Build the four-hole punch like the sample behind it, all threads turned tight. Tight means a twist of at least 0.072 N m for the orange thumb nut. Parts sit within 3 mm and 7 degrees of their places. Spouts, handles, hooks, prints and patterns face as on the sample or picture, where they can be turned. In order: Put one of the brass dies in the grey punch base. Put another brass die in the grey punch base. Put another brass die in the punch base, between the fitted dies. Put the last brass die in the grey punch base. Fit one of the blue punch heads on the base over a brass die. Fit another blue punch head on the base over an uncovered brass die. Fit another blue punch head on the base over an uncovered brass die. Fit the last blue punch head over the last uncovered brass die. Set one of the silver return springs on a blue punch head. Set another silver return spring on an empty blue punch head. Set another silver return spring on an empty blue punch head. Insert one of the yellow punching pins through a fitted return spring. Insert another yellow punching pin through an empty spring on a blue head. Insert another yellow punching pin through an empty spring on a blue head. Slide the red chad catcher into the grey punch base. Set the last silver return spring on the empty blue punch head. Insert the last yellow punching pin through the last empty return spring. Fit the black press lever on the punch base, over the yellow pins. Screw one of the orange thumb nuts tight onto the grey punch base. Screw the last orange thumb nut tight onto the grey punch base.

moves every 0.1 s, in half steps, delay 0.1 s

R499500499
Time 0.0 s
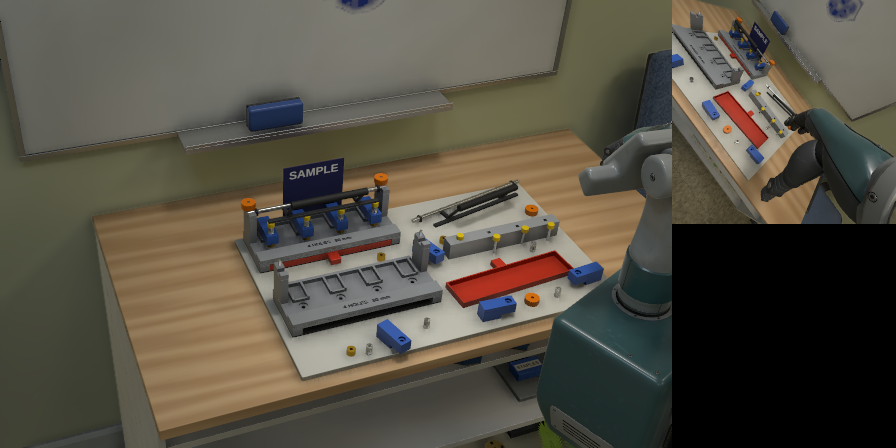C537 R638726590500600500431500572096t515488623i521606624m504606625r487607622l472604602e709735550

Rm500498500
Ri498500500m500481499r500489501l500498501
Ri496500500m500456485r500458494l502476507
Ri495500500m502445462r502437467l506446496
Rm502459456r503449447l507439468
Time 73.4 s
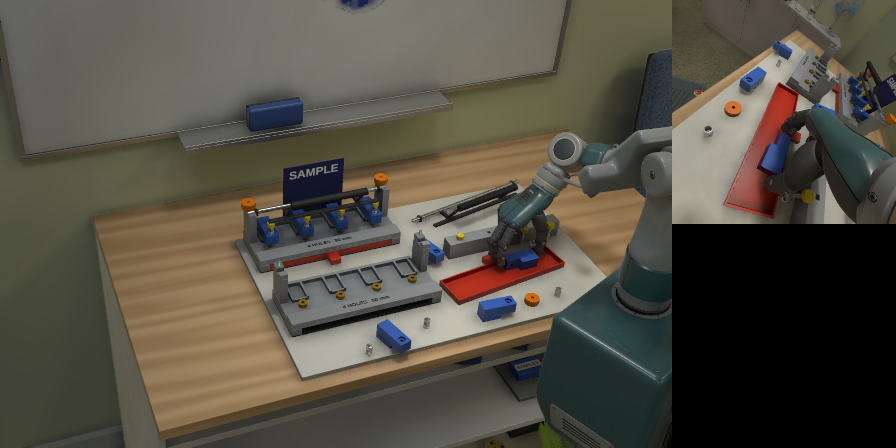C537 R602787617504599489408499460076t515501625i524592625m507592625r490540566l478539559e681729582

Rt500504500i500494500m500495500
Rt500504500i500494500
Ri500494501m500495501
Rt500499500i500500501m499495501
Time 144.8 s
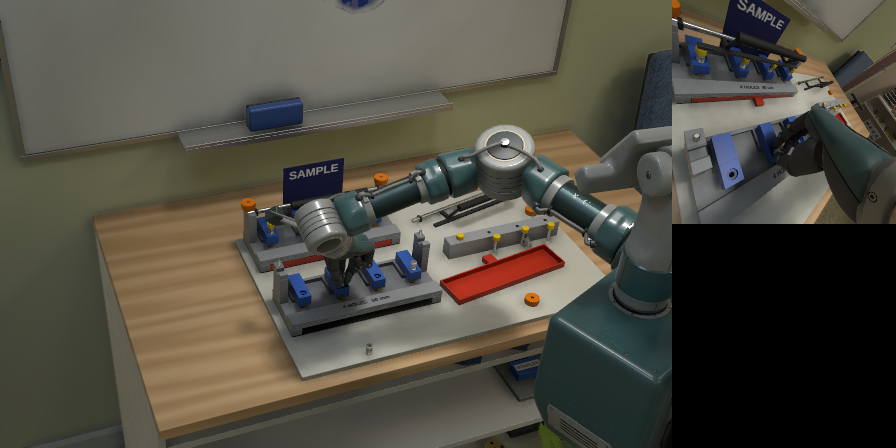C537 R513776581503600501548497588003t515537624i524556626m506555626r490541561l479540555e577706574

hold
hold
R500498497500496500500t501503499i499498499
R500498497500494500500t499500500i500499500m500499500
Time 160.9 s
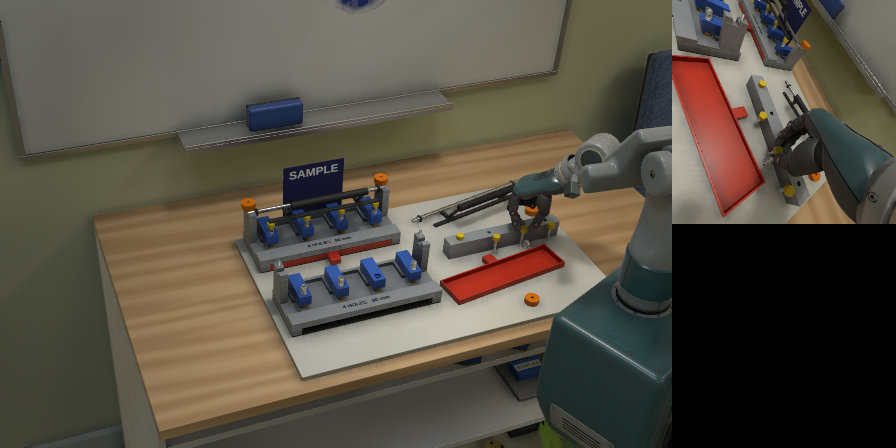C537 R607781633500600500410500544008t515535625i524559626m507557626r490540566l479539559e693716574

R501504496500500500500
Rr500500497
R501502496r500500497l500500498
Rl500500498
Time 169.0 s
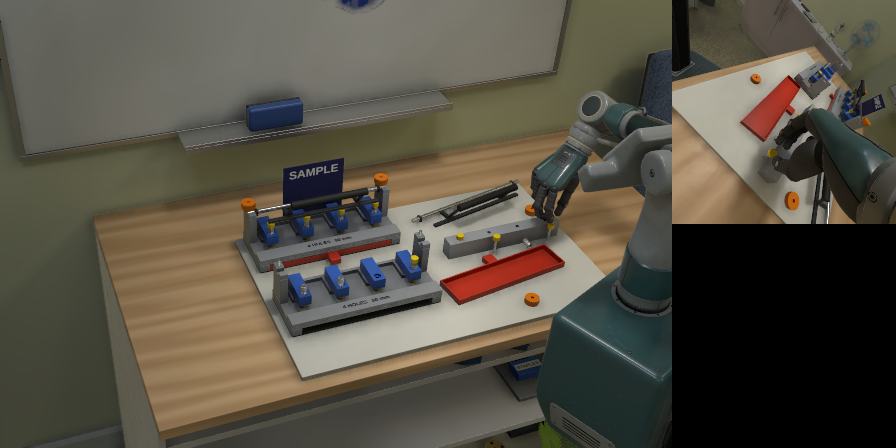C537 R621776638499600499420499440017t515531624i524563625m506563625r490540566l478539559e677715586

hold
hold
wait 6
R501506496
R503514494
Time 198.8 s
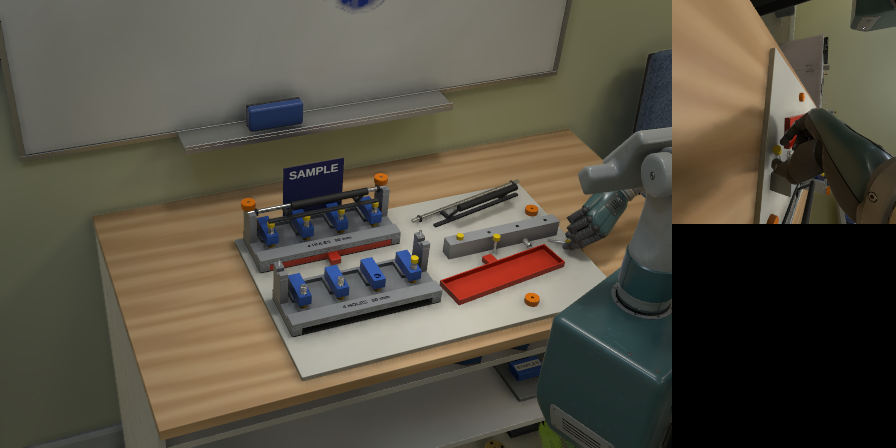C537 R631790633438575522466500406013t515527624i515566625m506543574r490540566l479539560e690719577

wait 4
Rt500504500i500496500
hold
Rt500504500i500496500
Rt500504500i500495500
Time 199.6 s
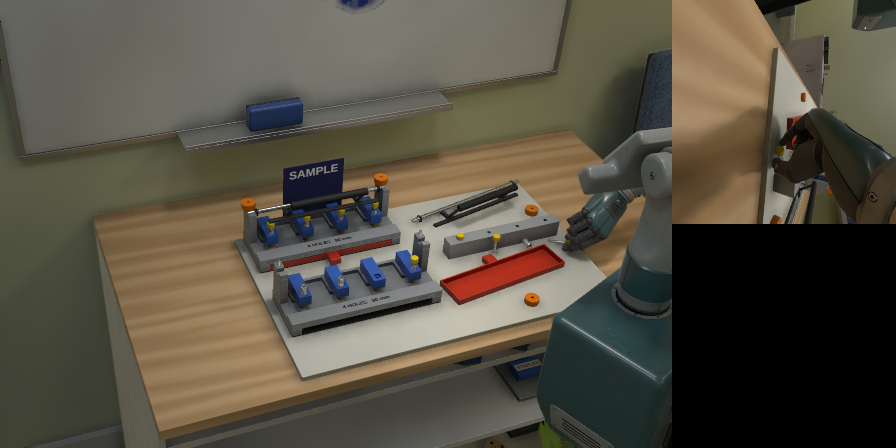C537 R631791633438575522466500406010t515529624i515565625m506543574r490540566l479539560e690719577

hold
Rt500503500i501494500
Rt500503500i501493499
Rt500503500i501493499
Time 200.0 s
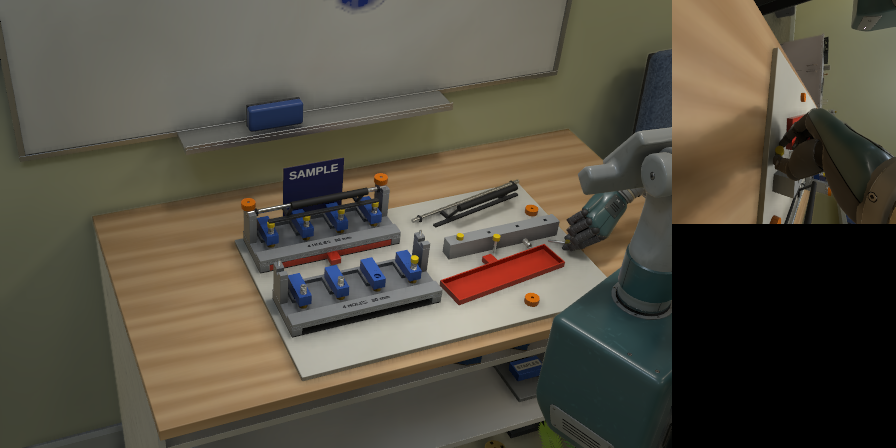C537 R631791633438575522467500406005t515533624i515562626m506543574r490540566l479539560e690719577

Rt500501500i501496499
Rt500505498i501492497m500500498r500500498l500500499
Rt501508497i502489496m500500497r500500497l500500497
Rm500500497
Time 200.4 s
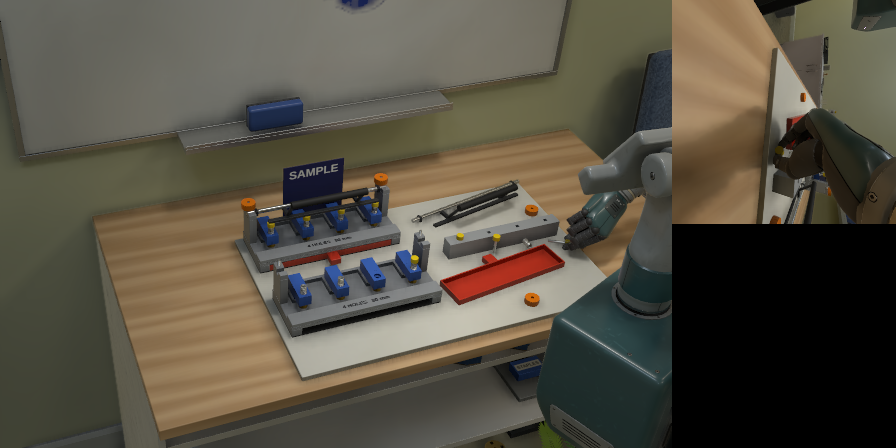C537 R631791633438575522467500406003t515533624i516560626m506543574r490540566l479539560e690719577

Rt501508498m500500497r500500497l501500497
Rm500500497r500500497
Rm500500497l501500498
Rm500500497r500500497l500500498
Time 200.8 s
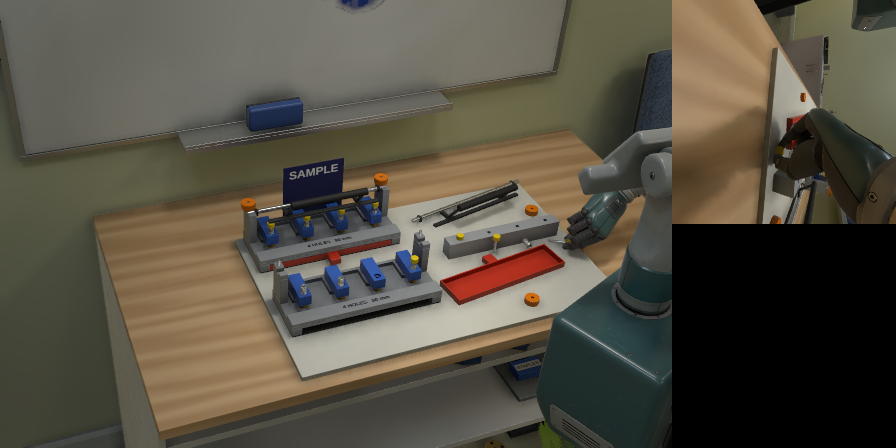C537 R631791633438575522467500406002t515534624i516559625m506544570r490540562l479540556e690719577

hold
R498490496m500500497r500500497l500500498
R494476495500502497500
R474458481497510492500t501507498i501493498m500500497r500501498l500501498
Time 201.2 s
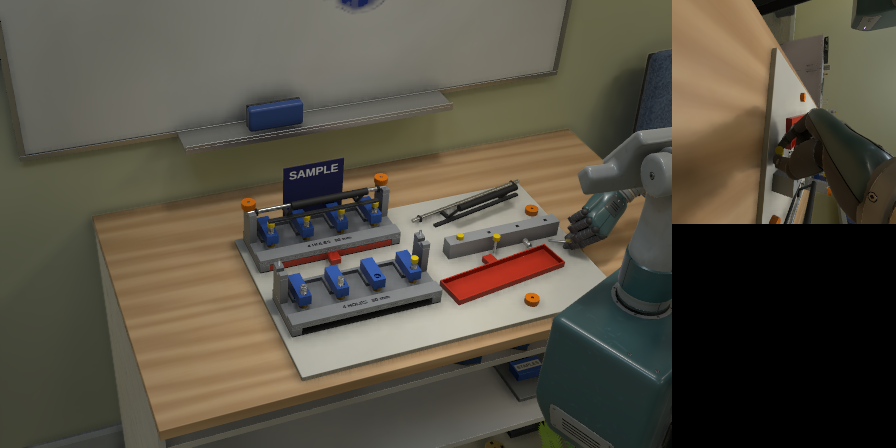C537 R631790633438576522466500406003t515534624i516559625m506544566r490540559l479540553e690719577

R443448464494522483500t501505499i501495499m500501498l500501499
R417448448491530478500i500496499m500501500r499502500l500501500
R404456441486534476500t500504499m500500502r499501502l500500502
R400464440484536477500m500499503
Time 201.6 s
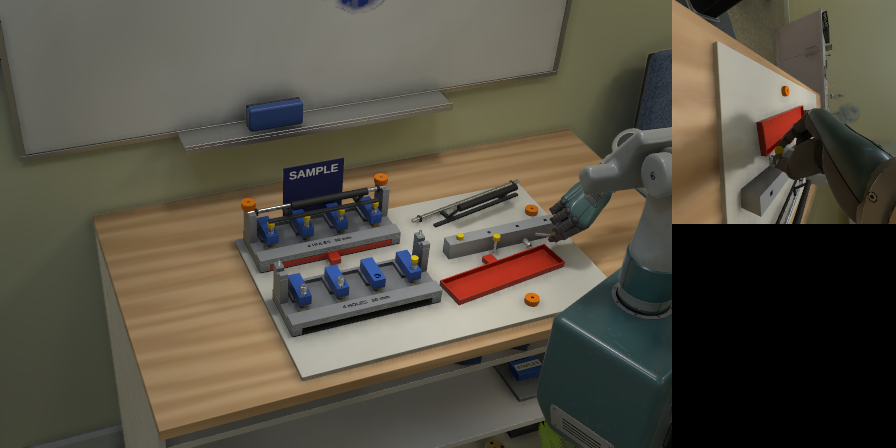C537 R621781627450583526454501411003t515533624i516559626m506545564r490541558l479541552e695717572

R399468442482538475500
R397468443479538475500
R399468444477538478500
R397470446477538481500
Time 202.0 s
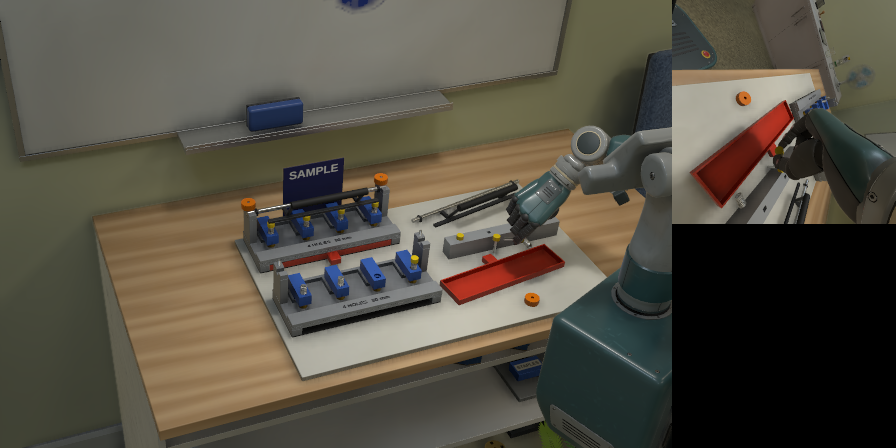C537 R598774613477594524430501429003t515533624i516559626m506544567r490541560l478540554e692717575

R399470447475540483500
R398470449474540484500
R398470451473538485500
R396470453471538487500
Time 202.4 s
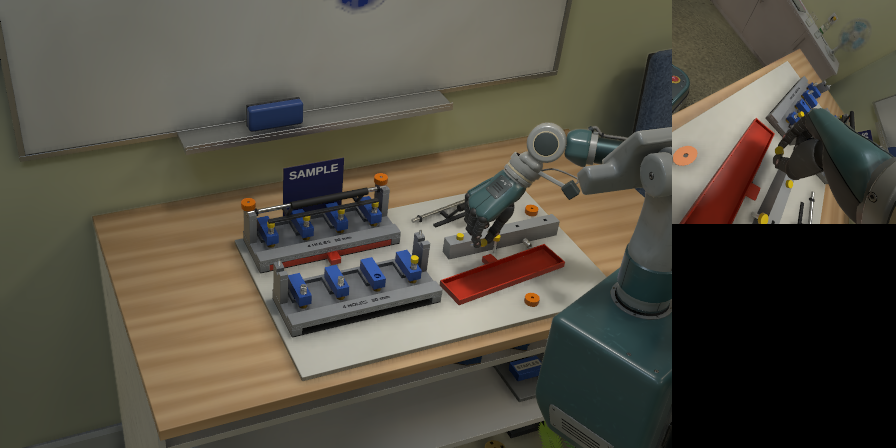C537 R577768602495599510413500451003t515533624i516559626m506544567r490541560l478540554e678717585

R396470456470538488500
R397472459470538491500
R397472461471540493500
R397472464470540494500
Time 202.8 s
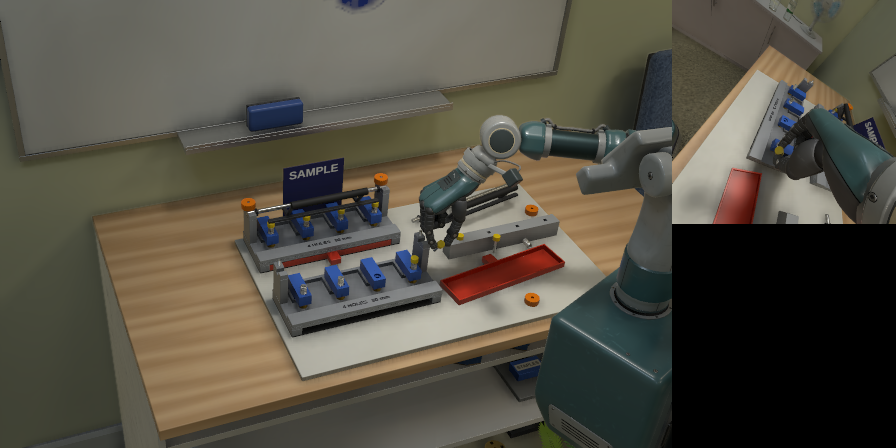C537 R555762593503599489403500477003t515533624i516559626m506544567r490541560l478540554e659716593

R397472467469538498500
R396474469469538501500
R397474470470538503500
R397474473470538503500t501506498i501494498r500500501
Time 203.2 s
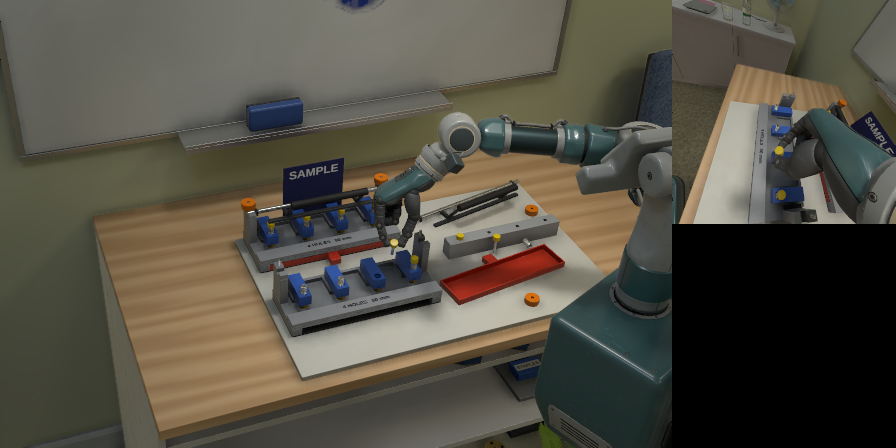C537 R533756585499594466400500505003t515533624i516559626m506544567r490541560l478540554e642715597

R396474474470538505500t501507498r501500500
R396478474471538508500i501493498m500501499r500501499l501500499
R397486473471538511500t501508498i501492498m500501498r500501498
R410508474475534512500t501509498i501491498m500500497l500501498
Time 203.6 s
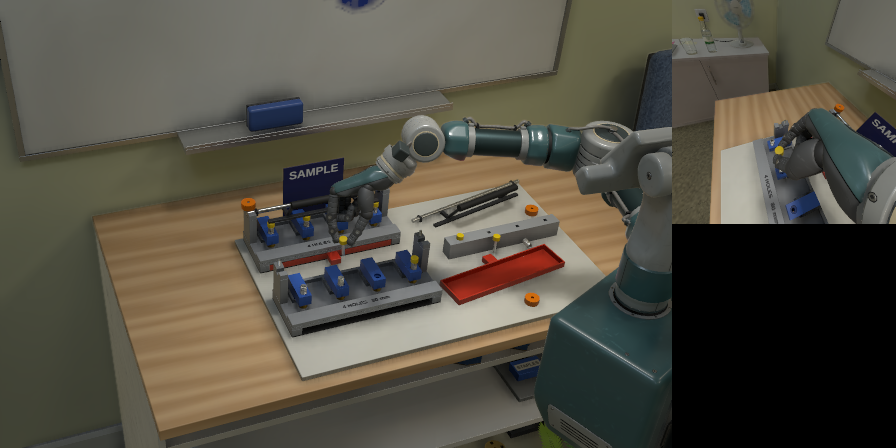C537 R510751580483584448405501532003t515534624i516559626m506544567r490542559l479540554e626715597

R430538479482526511500m500500497r500501498
R457552487489518506500r500501498l500501498
R481550494494510503500
R496532496t501507498i501492498m500501499
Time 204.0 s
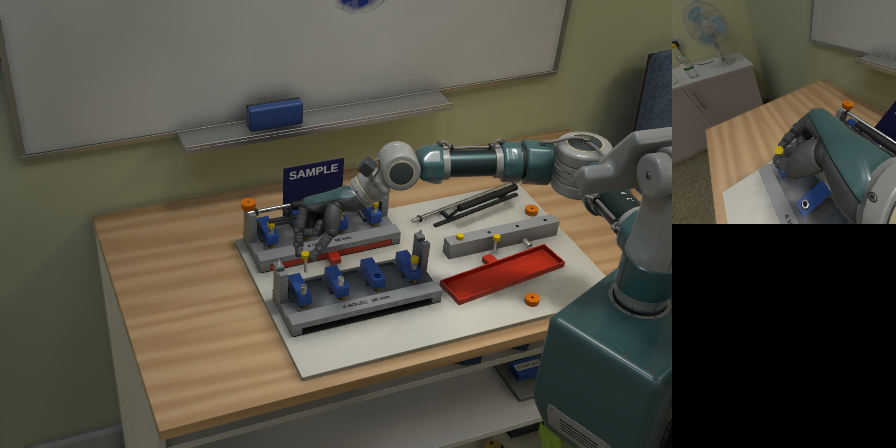C537 R497757576470576442411500546003t515534624i516559626m507544564r490543557l478541552e616720595

R500516497t501505498i501495498m500500501l500500501
R500504497t501504498m500500502r500499502l500499502
Ri501496498m500499503r500499503
Rm500499503l501499502
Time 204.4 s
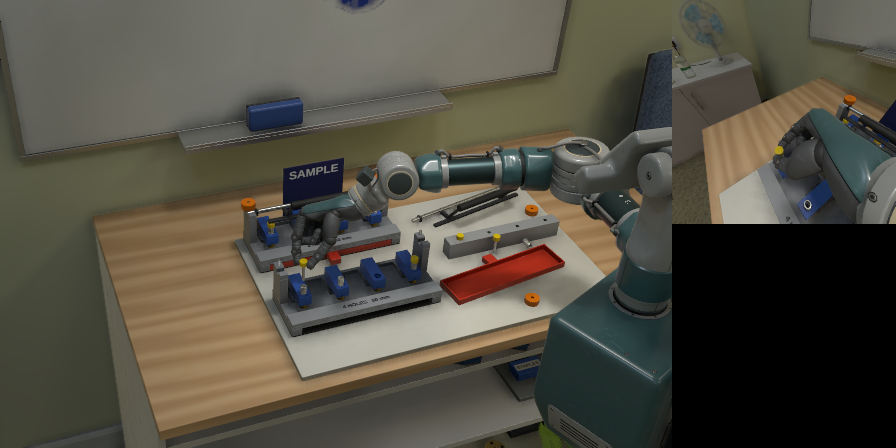C537 R496762576469575442412500548003t516533624i516559626m507545565r490542558l478541553e615722595

R501500499
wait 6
R501500496
hold
hold
R500500497
hold
hold
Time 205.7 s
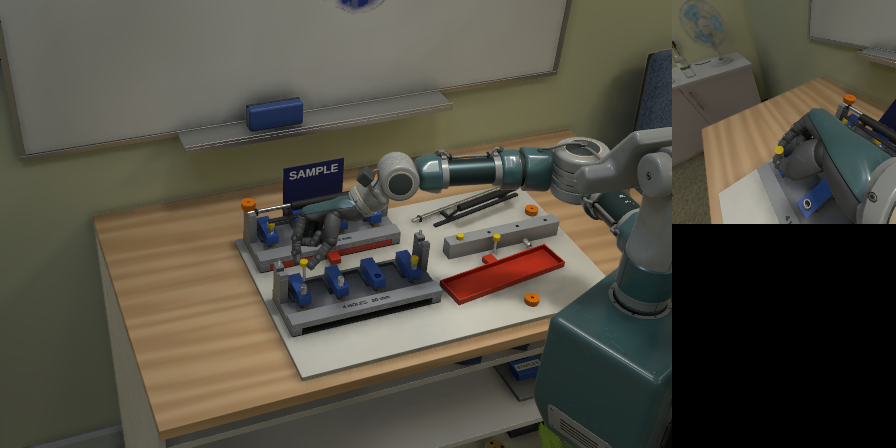C537 R496762576469575442412500548003t516534624i516559626m507544567r490542560l479540554e616722595

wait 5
R501514496
R503528497
R503540497
R500542497
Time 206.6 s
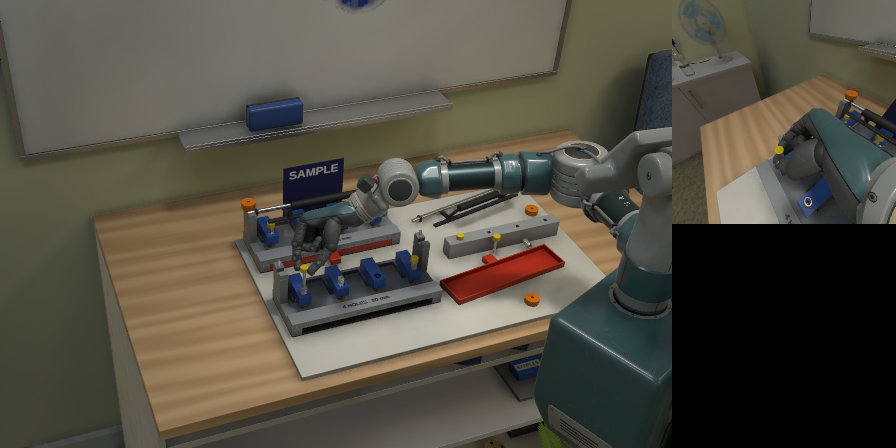C537 R496766576469575442412500548003t516534624i516559626m507544567r490542560l479540554e616724595

R500540497
R500530497
R501518496
hold
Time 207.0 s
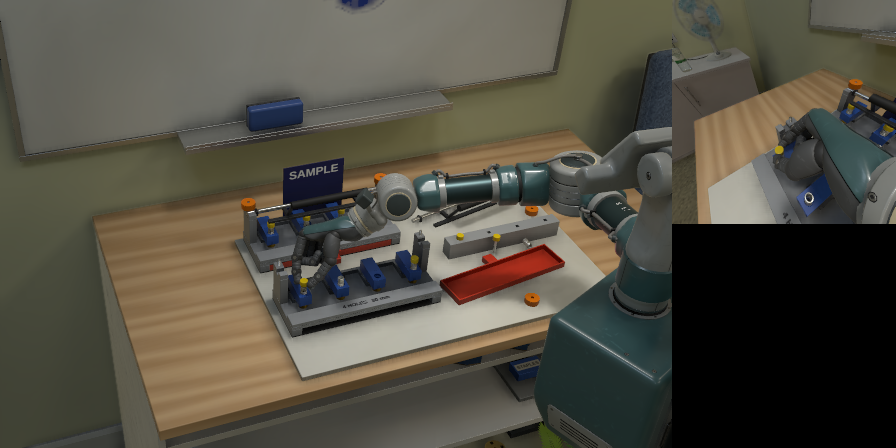C537 R496774576469575442412500548003t516534624i516559626m507544567r490542560l479540554e615729594

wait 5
R500498497
hold
hold
R500496497t500502500i500497500
Rt499500500i500499500
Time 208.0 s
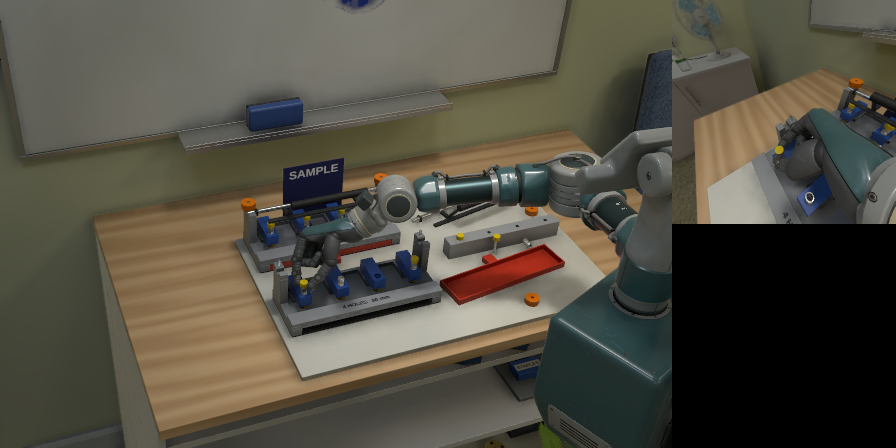C537 R496774576469575442412500548003t516534624i516560626m507544567r490542560l479540554e615729594

Rt500499500i500501500
Rt500498500i500502500
Rt501498500i500503500
R500496497t501497500i500503500
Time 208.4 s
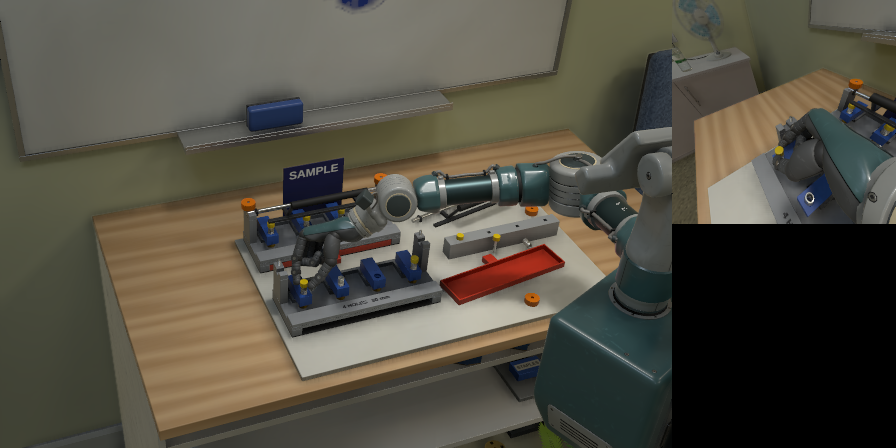C537 R496773576469575442412500548006t515532624i516561626m507544567r490542560l479540554e615729594

R500482497t500498500i499504499m500500502r500500502l500500502
R503464500m500499503r500498503l500499504
R516442506503496500500t499499501m500499504r500499504l500499504e513472507
R535428516506490497500i500501500m500499503r500498503e527466509
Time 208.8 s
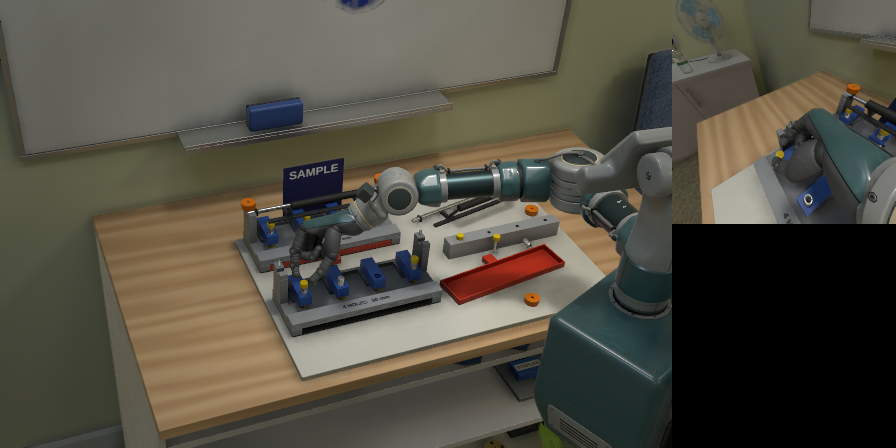C537 R497768576469576442412500547010t516529624i515565625m507543570r490541562l479540557e616727594

R561440529513482495500t500499500m500500502r500500502l500500502e544470511
R582464541518478492500m500500502r500500502
R595486547519474491500
R597496546521472492500m499501502
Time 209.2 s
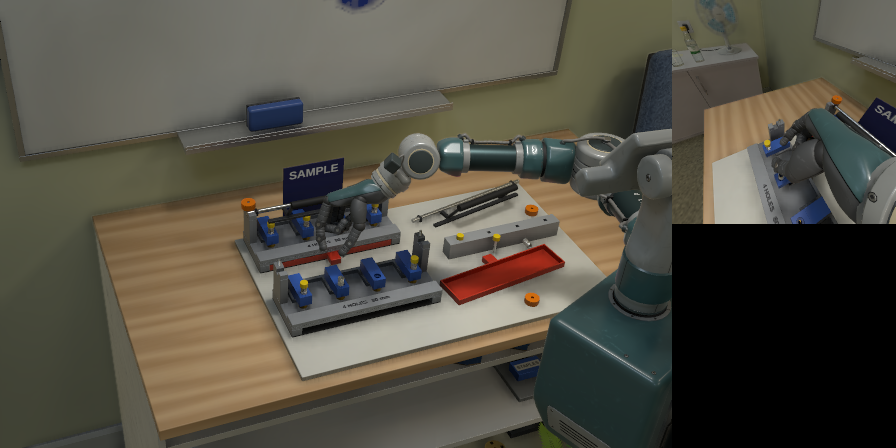C537 R511758584479582447407499536011t515528624i515566625m507542573r490540565l478539559e625721596

R597506546521472492500
R597504549521474495500e564496499
R598504547521474495500
R599504546521472495500
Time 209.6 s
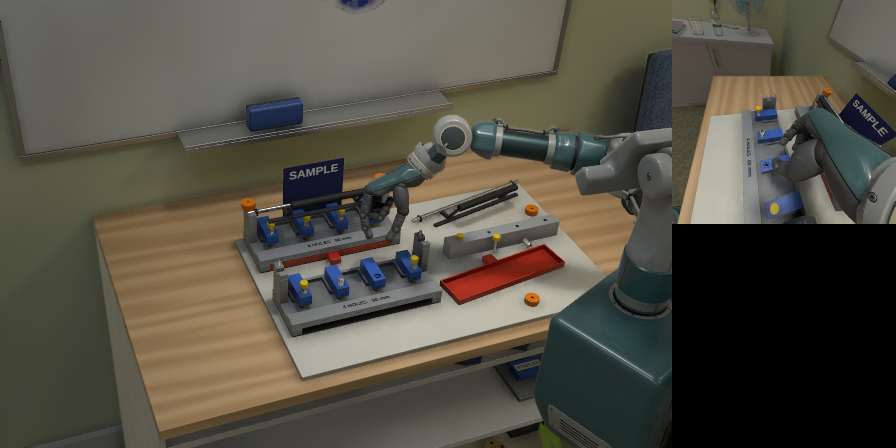C537 R533759595492590458401499517011t515528624i515566625m506543574r490540566l478540559e639721597

R598504547521472498500
R597504549523474499500
R598504547523474499500e562494486
R599504546521472501500e557494485
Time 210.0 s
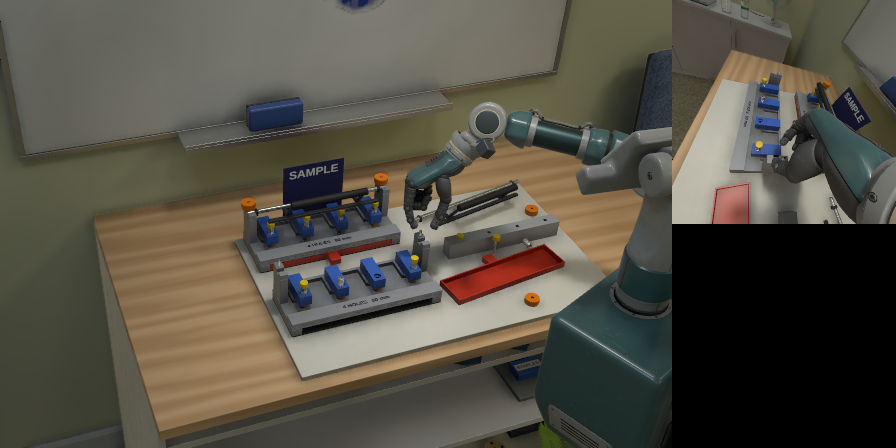C537 R554761606500596472400499497011t515528624i515566625m506543574r490540566l478540559e653721595

R599504546521472501500e557498482
R599506546523474502500e556498481
R598510544521474503500
R594520543520474505500
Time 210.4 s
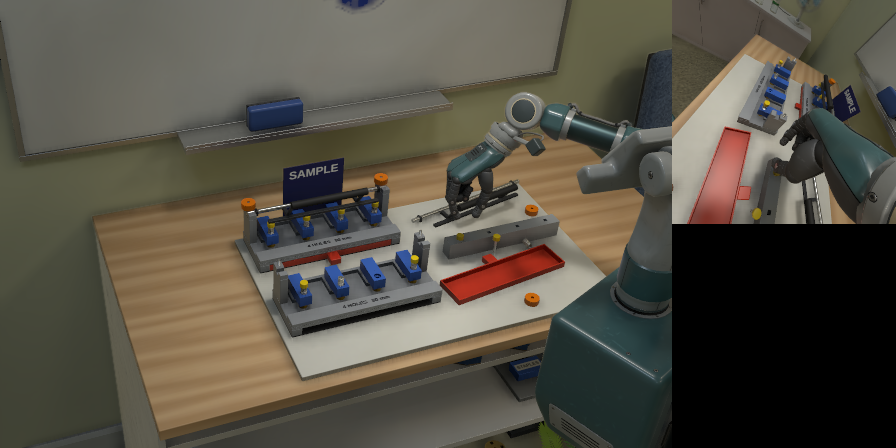C537 R575762617502599488403500478011t515528624i515566625m506543574r490540566l478540559e666720591

R578544537517478505500
R562562527513484504500
R536558514507490501500
R513542504
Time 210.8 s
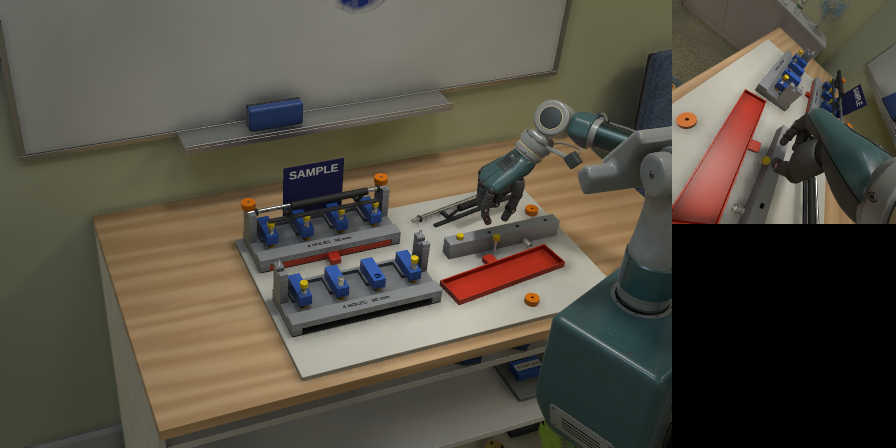C537 R591772625500600499407500464011t515528624i515566625m506543574r490540566l478540559e675721587

R500522497
R498508496
R500502497
hold
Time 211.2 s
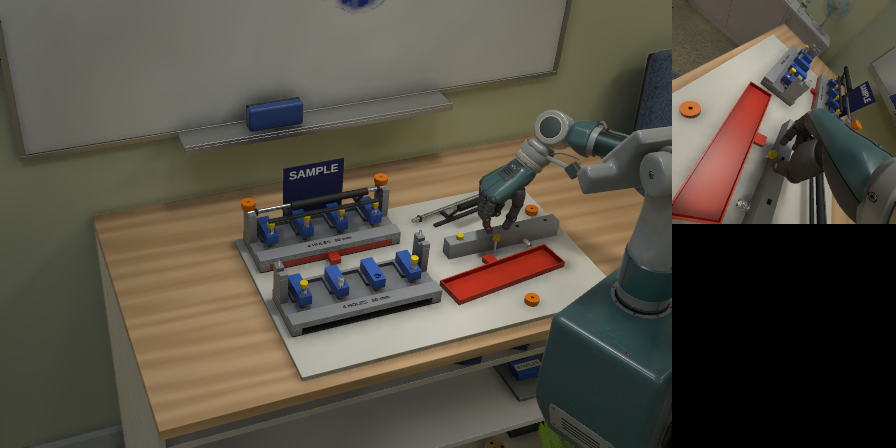C537 R591777626500600500407500463011t515528624i515566625m506543574r490540566l478540559e675722587

hold
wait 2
R500504497
R503510497
R503516497501502499500
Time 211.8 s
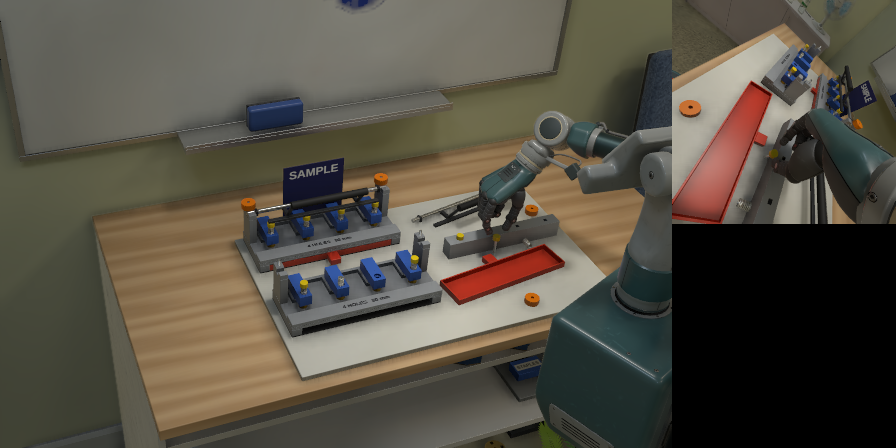C537 R591778626500600500407500463011t515528624i515566625m506543574r490540566l478540559e675723587

R501518499
R500516497
R500512497
R500506497
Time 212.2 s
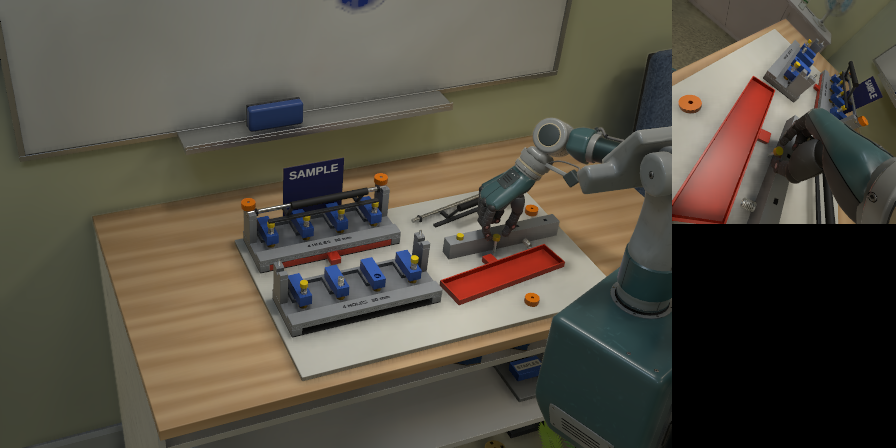C537 R592781626500600500407501464011t515528624i515566625m506543574r490540566l478540559e675723587

hold
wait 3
Rt500504500i500496500
hold
Rt500504500i500496500
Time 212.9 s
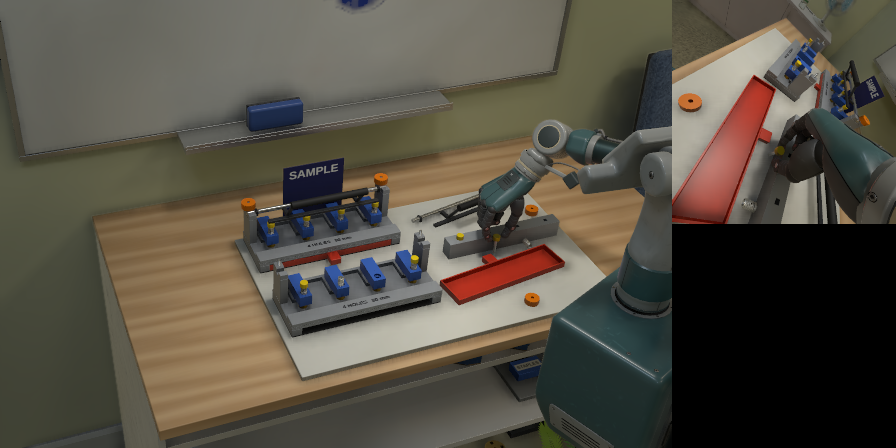C537 R592782626500600500407501464009t515530624i516564625m506543574r490540566l478540559e675724587

Rt500504500i500496500
Ri500496500
Rt499504500i500495500
Rt500502499i500497499
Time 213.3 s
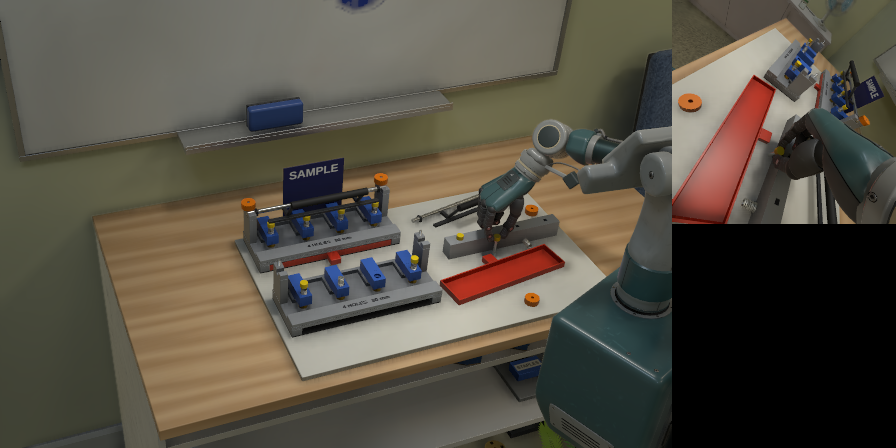C537 R592782626500600500407500464004t515533624i516560626m506543574r490540566l478540559e675724587

Rt500506498i501494498m500500498r500500498l501500498
Rt501508497i501493497m500500497r500500497
Rt501509498i501492498l501500497
Rm500500497r500500497
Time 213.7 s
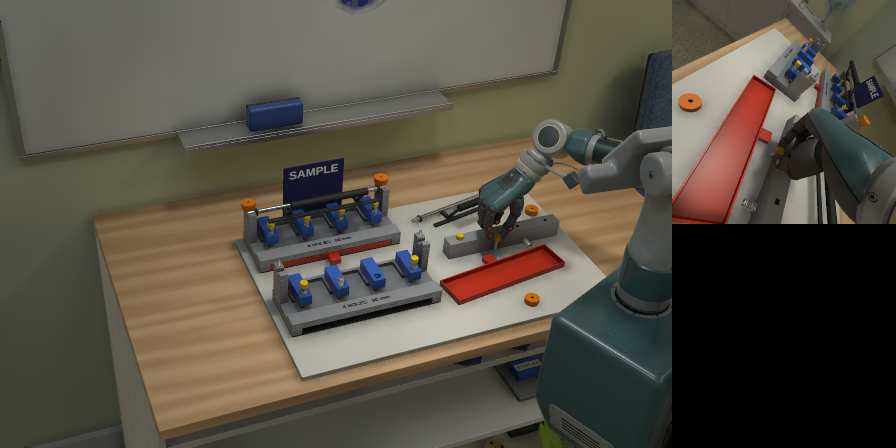C537 R592782626500600500407501464002t515534624i516559625m506544572r490540563l479540558e675724587

Rm500500497r500500497l500500498
Ri501492497m500500497l500500498
Rm500500497r500500497l500500498
hold
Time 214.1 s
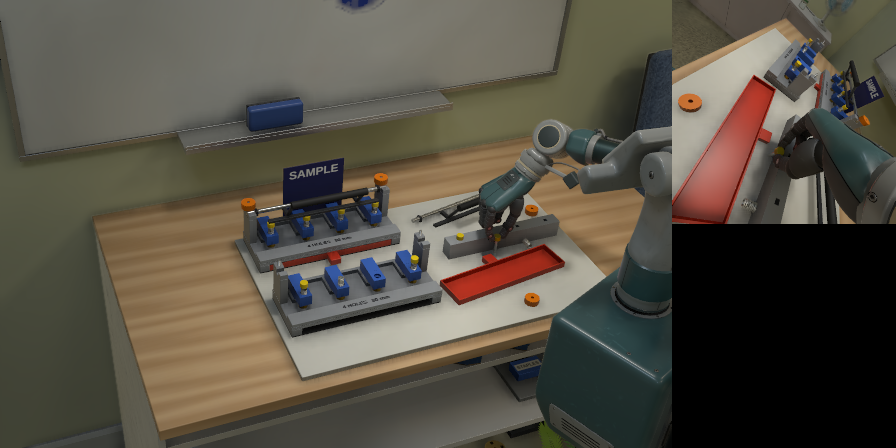C537 R592782626500600500407501464002t515534624i516559625m506544569r491540560l479540555e675724587

R500490497m500500497r500501497l500501498
R500474497
R496446496m500500497l500501498
R490418490m500500497r499501499e501478501
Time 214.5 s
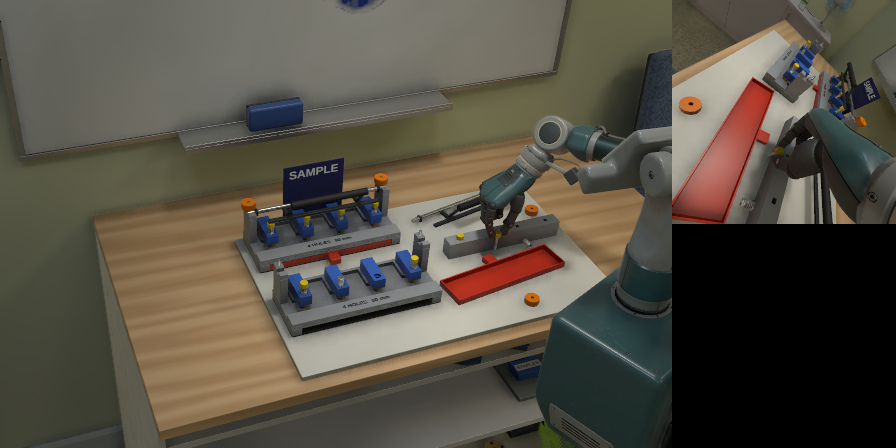C537 R592779626500600500407501464003t515534624i516559625m506544566r491541557l479541553e675723587

R475404483
R457406473
R434428463m500501499r500501499l500501499
R416456452
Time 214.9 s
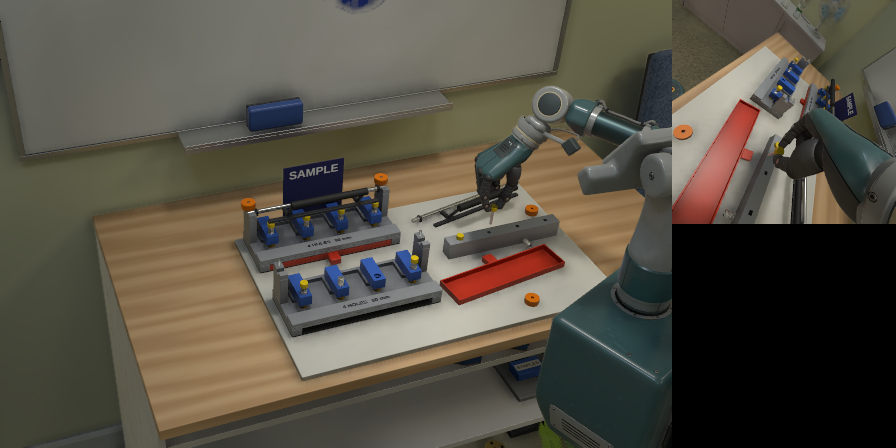C537 R587762623500600501407500464003t515534624i516559625m506544563r490542557l478541552e674719588

R406476446
R403488443e440496523
R403494443e437498521
R402496441e433498520
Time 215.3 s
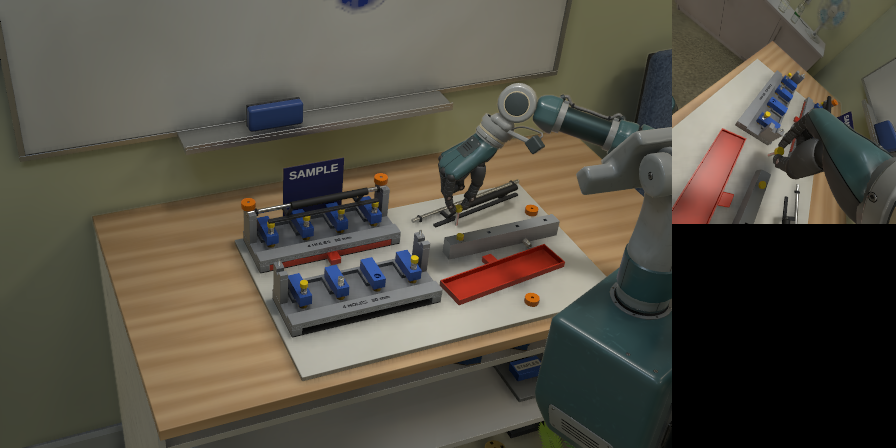C537 R565755611501600500407501464003t515534624i516559625m506545563r490542556l478542551e662718593

R400496443e430498517
R403496443e424496514
R403494443e423498510
R403494443500498503500e417496507
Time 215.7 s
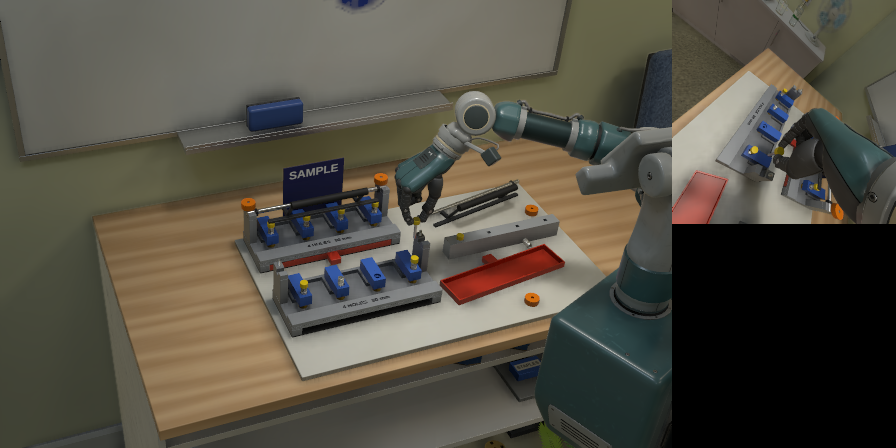C537 R544755599501600500407501464003t515534624i516559625m506545563r490542556l478542551e646717596

R403496443
R405498444t502509497i501493498r500501500
R407506447
R417518451
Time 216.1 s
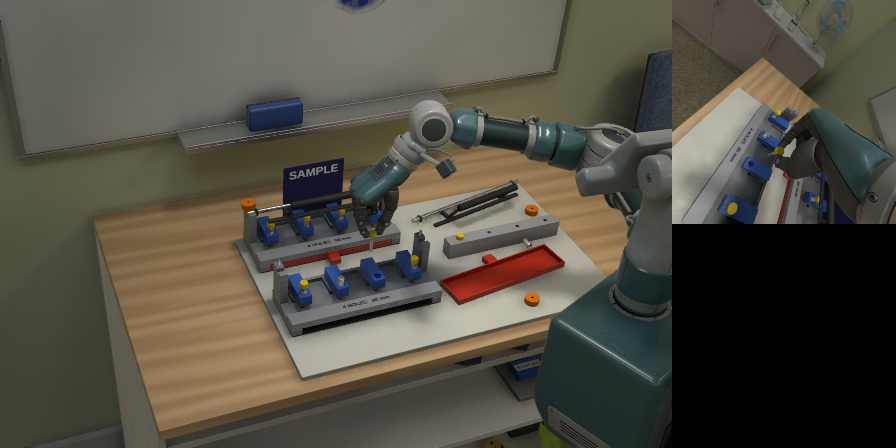C537 R523754588500600500407500463003t515534624i516559625m506545563r490543556l478542551e628717597

R441528464
R471530481e470508494
R493524493
R500512497
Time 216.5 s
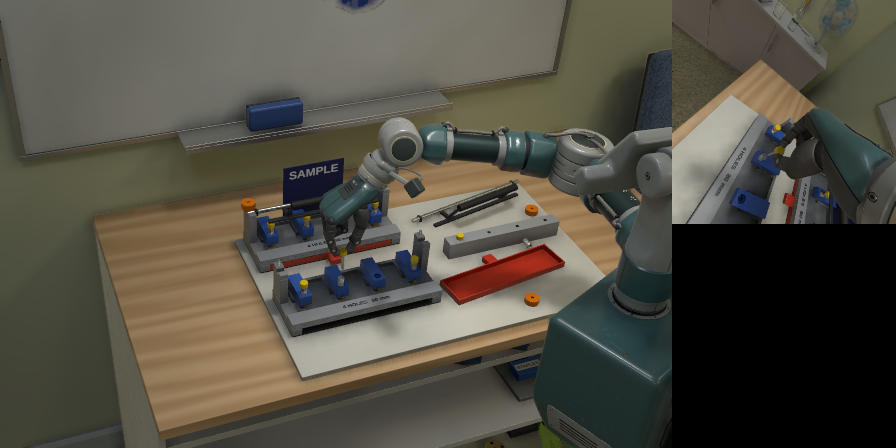C537 R513760582500600500407500463003t516535624i516560625m506545563r490543556l478542551e615718595

R501506496
hold
R500500497
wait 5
R501512499
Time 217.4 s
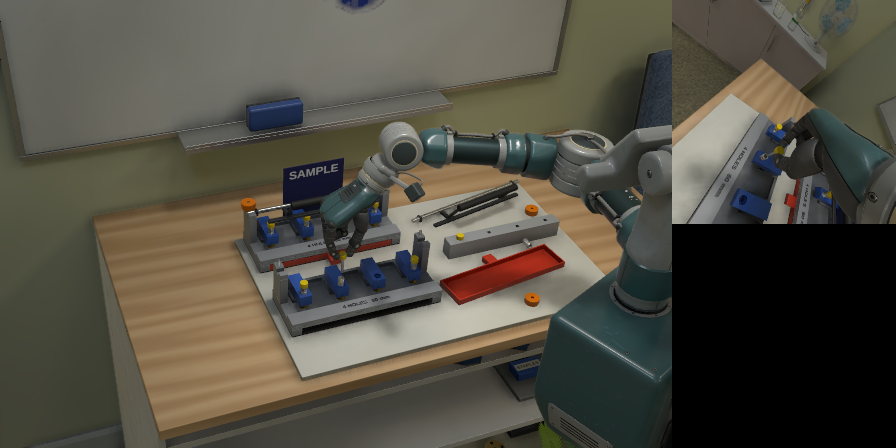C537 R513761582500600500407500463003t516535624i516560625m506545563r490543556l478542551e616719595

R500528500497500500500
R500540500
R500542497499500501500
R500538497
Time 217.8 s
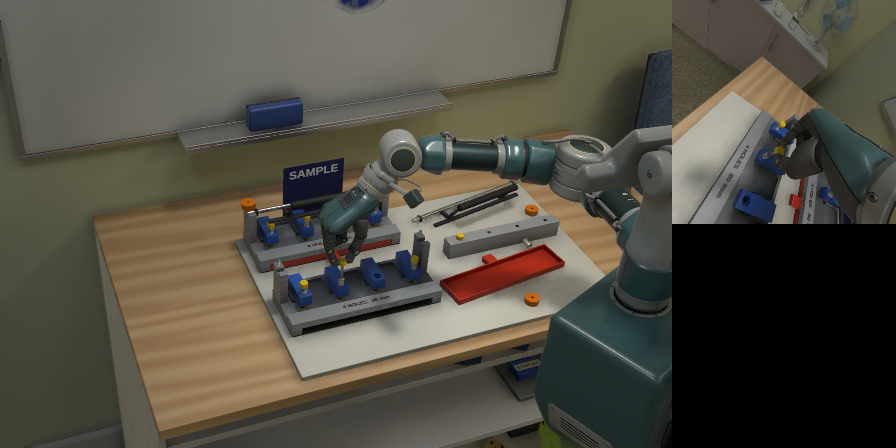C537 R513766582500600499407499463003t516535624i516560625m506545563r490543556l478542551e616722595

R500530497t500507498i501492497
R500518497
hold
hold
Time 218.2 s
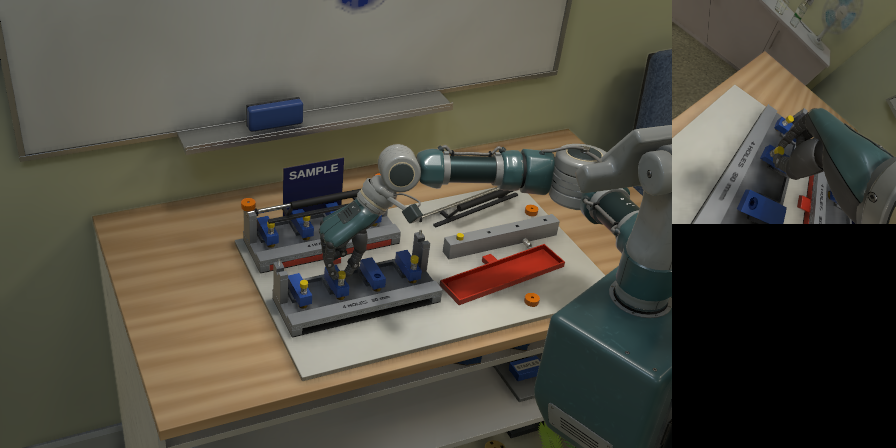C537 R513773582499600498407499463003t516535624i516559625m506545563r490543556l478542551e616725594

hold
hold
Rt500504499i500496499
R500498497t501500500i500499500
Rt500499500i500501500
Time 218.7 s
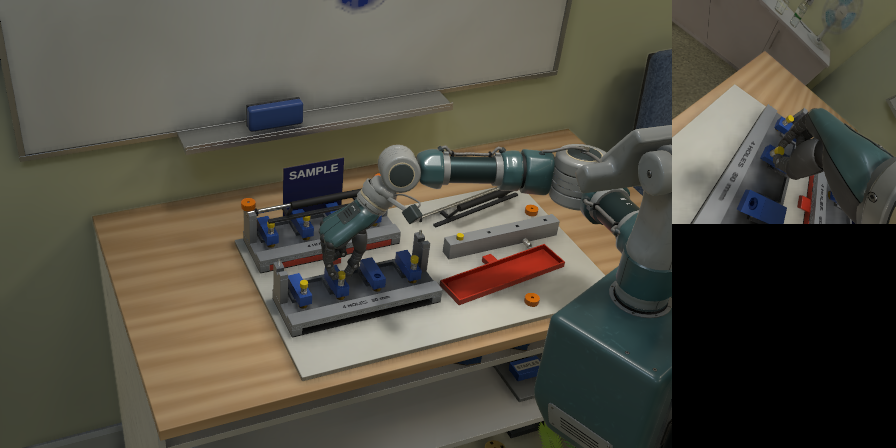C537 R513773582499600498407499463003t515534624i516560625m506545563r490543556l478542551e616726594

R500498497t500498500i500502500
Rt500498500i500502500
R500496497t500498500i500502500
R500488497t500498500m500500502r500499502l500499501
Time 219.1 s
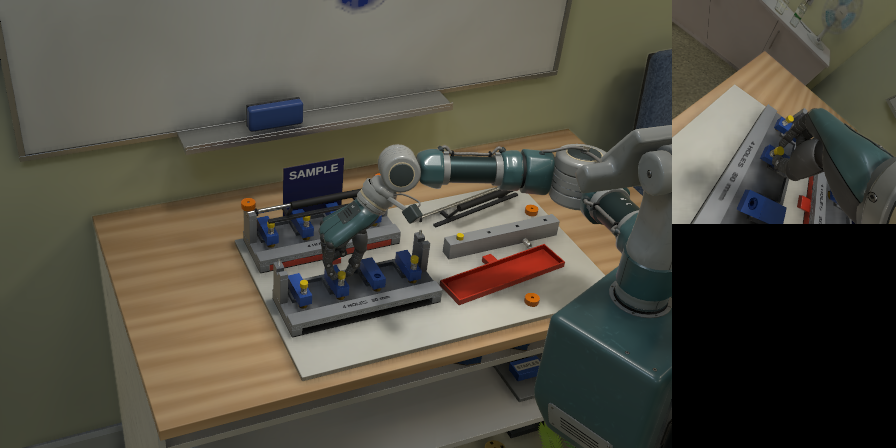C537 R513773582499600498407499463007t515532624i516562625m506545563r490543556l478542551e616725594

R500480497t500498500i500502500m500501504r500500504l501497503
R500478497m500499505r500499504l500499504
R500480497t500499500m500498507r500498506l500499503
R500486497m500499506r500498505l500501504
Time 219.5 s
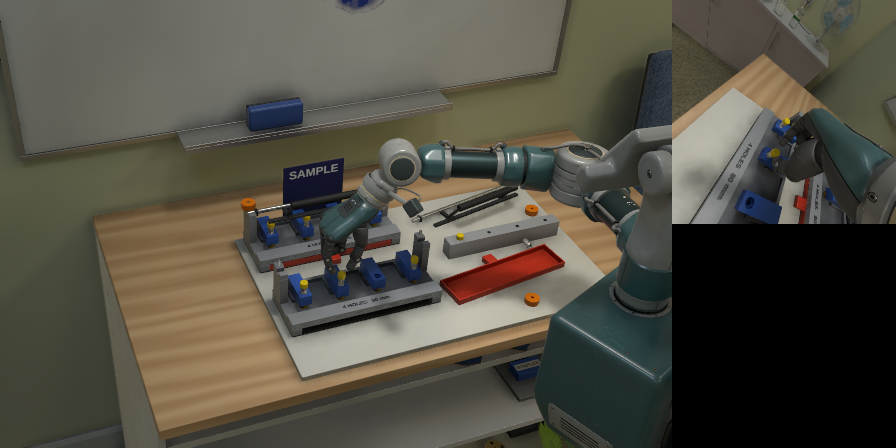C537 R513769582499600499407499463010t515530624i516564625m506545567r490542560l478540554e616724595

Rm500501504r500499504l501499504
Rm500500502l501499504
Rm500500502r500500502
Rt500499500i499501500l500500501
Rt500495501i500506501m500500505
